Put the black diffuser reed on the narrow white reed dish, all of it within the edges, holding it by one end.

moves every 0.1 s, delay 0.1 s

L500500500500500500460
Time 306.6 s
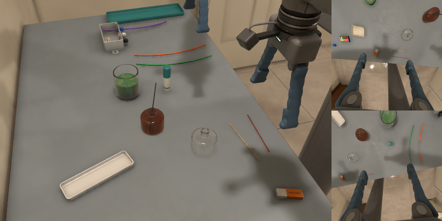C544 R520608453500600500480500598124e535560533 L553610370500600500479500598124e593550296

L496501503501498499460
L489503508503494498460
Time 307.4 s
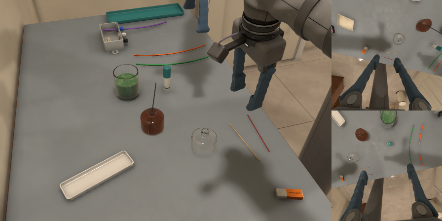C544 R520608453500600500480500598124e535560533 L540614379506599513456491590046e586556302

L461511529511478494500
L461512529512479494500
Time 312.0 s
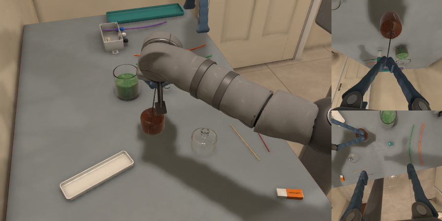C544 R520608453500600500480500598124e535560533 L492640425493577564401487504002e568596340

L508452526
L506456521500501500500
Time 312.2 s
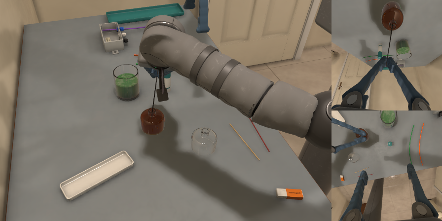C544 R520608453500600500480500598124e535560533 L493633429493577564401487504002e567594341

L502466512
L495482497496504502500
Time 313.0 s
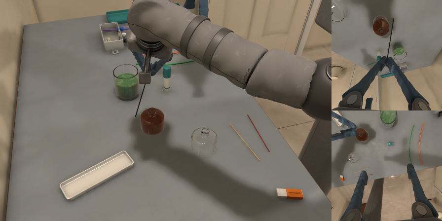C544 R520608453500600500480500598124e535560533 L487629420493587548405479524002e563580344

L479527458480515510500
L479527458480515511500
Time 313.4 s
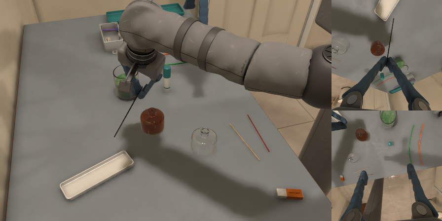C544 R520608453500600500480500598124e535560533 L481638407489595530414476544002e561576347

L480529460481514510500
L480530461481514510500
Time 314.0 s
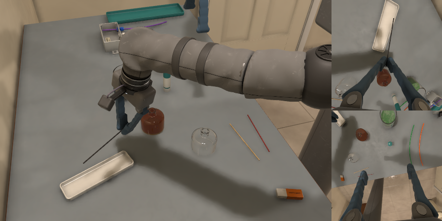C544 R520608453500600500480500598124e535560533 L472653388476597504432480570002e561577348

L485534471487509507500
L489530479
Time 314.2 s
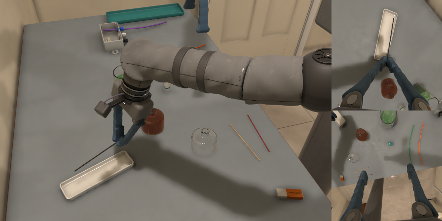C544 R520608453500600500480500598124e535560533 L469658382471596497438484577002e561579349

L493522487496503503500
L497513494
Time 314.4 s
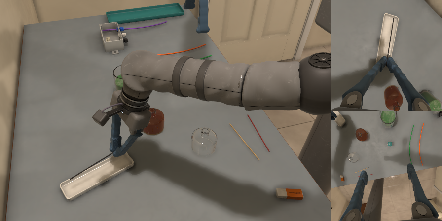C544 R520608453500600500480500598124e535560533 L467663379470595494440486579002e562582350

hold
hold
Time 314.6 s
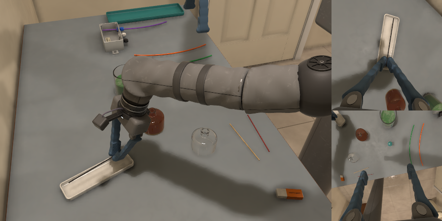C544 R520608453500600500480500598124e535560533 L467665378468595493441486580002e562584350

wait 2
L500504500
L499508499501499499500
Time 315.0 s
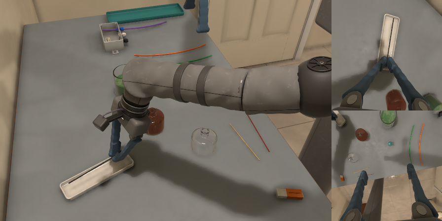C544 R520608453500600500480500598124e535560533 L467665378468595493441486580002e562584350

L499513500
L499516499
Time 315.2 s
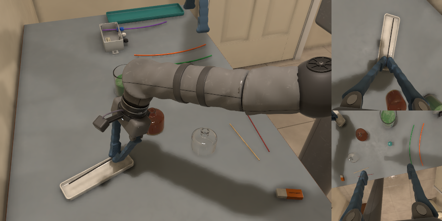C544 R520608453500600500480500598124e535560533 L467666378468595493441486580002e562585351

L500515500500500500500
L500511500
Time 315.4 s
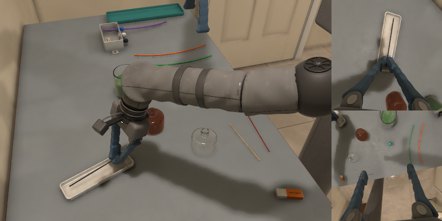C544 R520608453500600500480500598124e535560533 L466669378469595493440486579002e562586353

L500506500
hold
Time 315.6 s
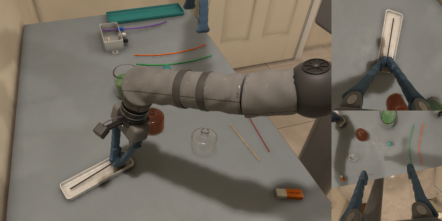C544 R520608453500600500480500598124e535560533 L466671378469595493441486579002e562587353

hold
L500501500
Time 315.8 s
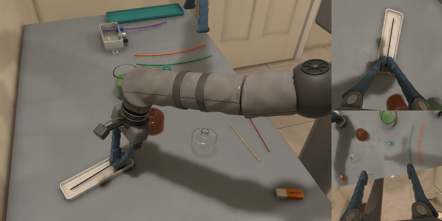C544 R520608453500600500480500598124e535560533 L466671378469595493441486579002e562588354

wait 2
L500500500500500500510
L500500500500500500506
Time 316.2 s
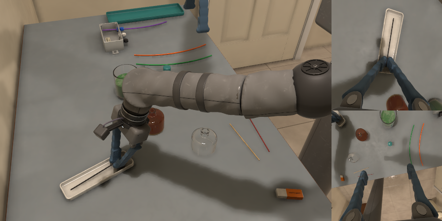C544 R520608453500600500480500598124e535560533 L466672378469595493441486579002e562588354

hold
hold
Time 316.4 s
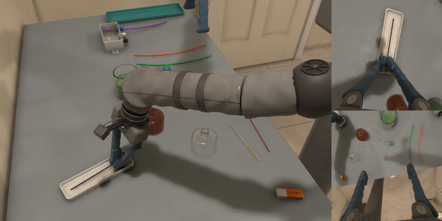C544 R520608453500600500480500598124e535560533 L466672378469595493441486579002e562588354

hold
hold
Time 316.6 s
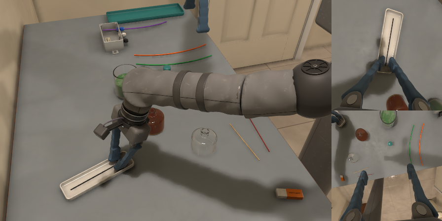C544 R520608453500600500480500598124e535560533 L466671378469595493441486579012e562588354

L500497500
L500491500
L501481500e500492490
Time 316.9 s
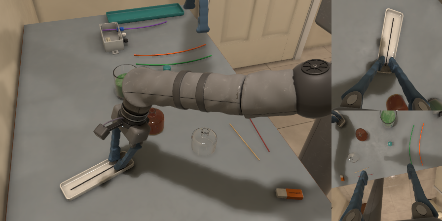C544 R520608453500600500480500598124e535560533 L466671378469595493441486579012e562588354

L502470500
L504461501
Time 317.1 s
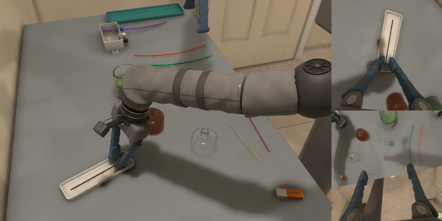C544 R520608453500600500480500598124e535560533 L467668378469595493441486579012e562587352

L506456501
L508458502
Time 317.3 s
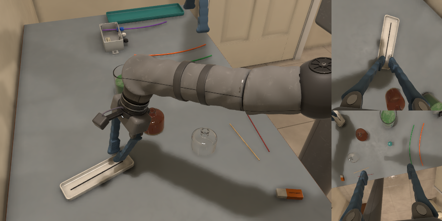C544 R520608453500600500480500598124e535560533 L467662378469595493441486579012e562584349

L508464501
L507474501
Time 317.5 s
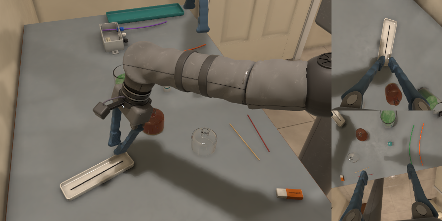C544 R520608453500600500480500598124e535560533 L468655378468595493441486579012e562579345

hold
hold
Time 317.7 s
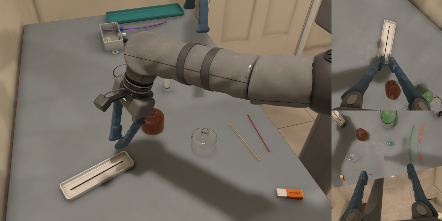C544 R520608453500600500480500598124e535560533 L470651378468595493441486579012e562576343

L501498500
hold
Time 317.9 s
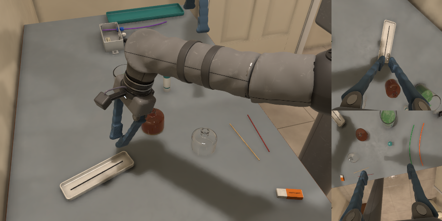C544 R520608453500600500480500598124e535560533 L470650378469595493441486579012e562575342

hold
hold
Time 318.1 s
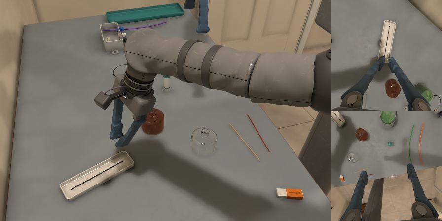C544 R520608453500600500480500598124e535560533 L470650378469595493441486579012e562575342

hold
hold
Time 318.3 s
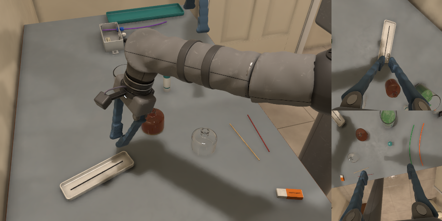C544 R520608453500600500480500598124e535560533 L470650378469595493441486579012e562575342

hold
hold
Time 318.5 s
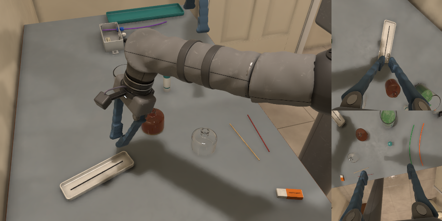C544 R520608453500600500480500598124e535560533 L470650378469595493441486579012e562575342

hold
hold
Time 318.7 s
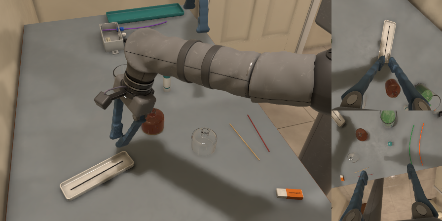C544 R520608453500600500480500598124e535560533 L470650378469595493441486579012e562575342

done
